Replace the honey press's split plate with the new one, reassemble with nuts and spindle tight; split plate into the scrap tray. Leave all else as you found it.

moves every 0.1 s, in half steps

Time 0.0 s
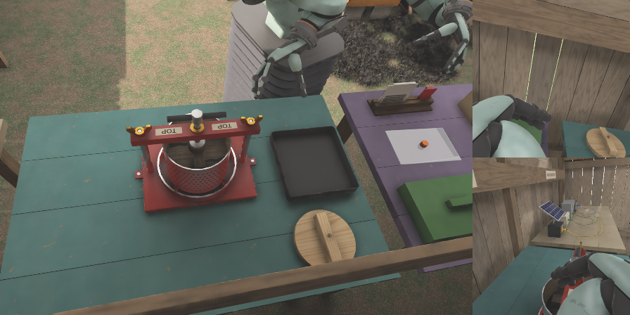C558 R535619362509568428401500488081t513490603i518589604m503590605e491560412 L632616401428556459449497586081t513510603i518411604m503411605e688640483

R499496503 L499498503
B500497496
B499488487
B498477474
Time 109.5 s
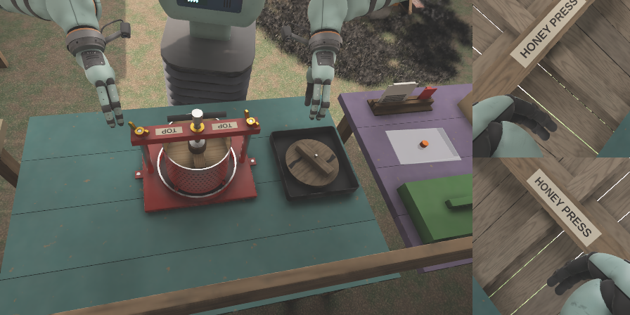C558 R451619343517589458534455418062t512502604i518577605m503577605e378608420 L552621356499591458502542591052t513493605i518428605m504428606e617583433

R402506514505498502500
R410506511504500503500
R431504509504500503500
R456502507
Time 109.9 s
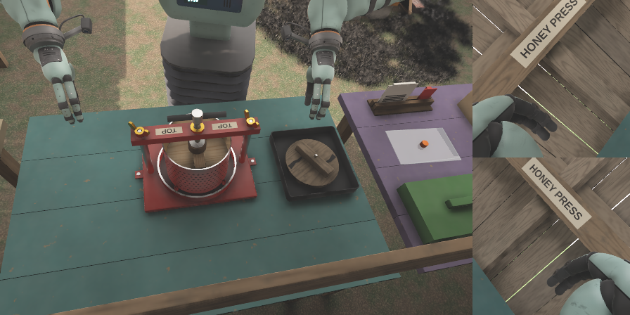C558 R433621345516590461535457417062t512502604i518577605m503577605e369604433 L552621356499591458502542591052t513493605i518428605m504428606e617583433

R481500504
R497498502 L501498502
hold
hold
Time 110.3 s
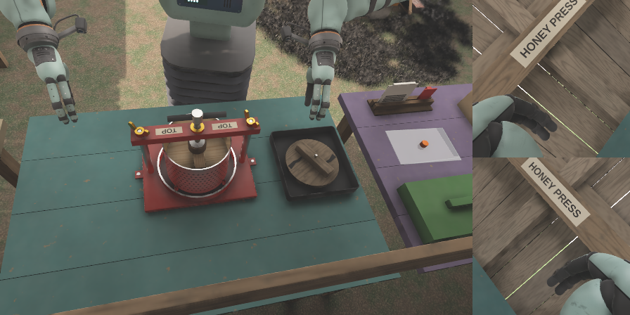C558 R432621345516591461535458417062t512502604i518577605m503577605e368604435 L552621356499591458502542591052t513493605i518428605m504428606e617583433

hold
hold
R502496503
hold
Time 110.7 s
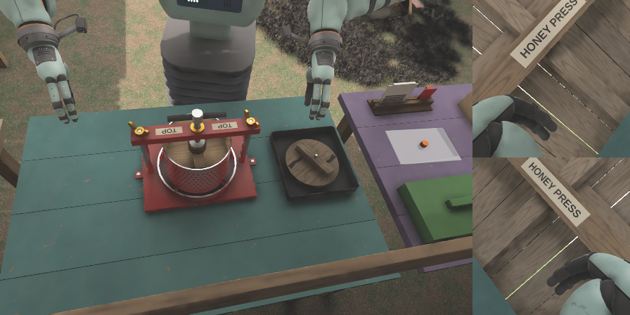C558 R432621345516591461535458417062t512502604i518577605m503577605e368604435 L552621356499591458502542591052t513493605i518428605m504428606e617583433

hold
hold
hold
hold
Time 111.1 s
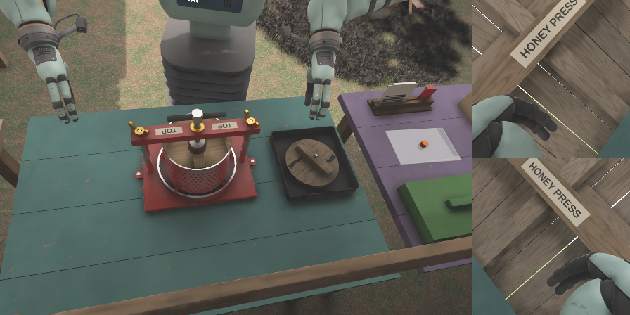C558 R432621345516591461535458417062t512502604i518577605m503577605e368604435 L552621356499591458502542591052t513493605i518428605m504428606e617583433

done
